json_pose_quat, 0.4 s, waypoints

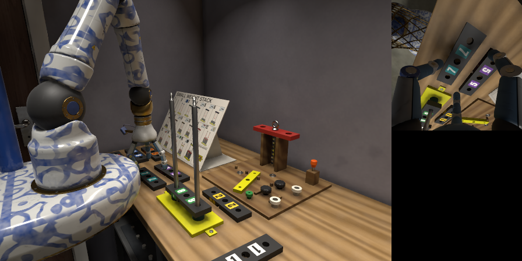R 323 195 69, 0 0 -100, 100 5 0, 107, tips 0 -38 147, 63 36 148, -64 37 148. Base. Camera 21 -615 431, 52 81 -28, 84 -54 -3
{"arm": {"position": [0.323, 0.195, 0.069], "rotation": [0.000, 0.690, 0.724, 0.003], "gripper": 0.107, "thumb": [0.000, -0.038, 0.147], "index": [0.063, 0.036, 0.148], "middle": [-0.064, 0.037, 0.148]}, "base": [0.000, 0.000, 0.000]}

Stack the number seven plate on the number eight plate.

{"arm": {"position": [0.322, 0.196, 0.059], "rotation": [0.003, 0.687, 0.727, -0.001], "gripper": 0.121, "index": [0.073, 0.042, 0.145], "middle": [-0.073, 0.042, 0.146]}}
